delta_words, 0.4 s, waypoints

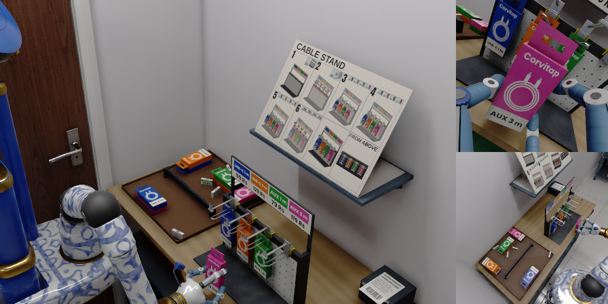R -24 1191 1180, 67 13 73, 74 -1 -68, 63, tips 0 -49 147, 30 19 145, -30 19 145. Base. Camera 1290, 0 54 84, 100 0 0

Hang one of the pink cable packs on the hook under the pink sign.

R right 89 up 15 near 61 tipaway 4 cw 9 tipright 5 close 15t500517498i501491500m499491500
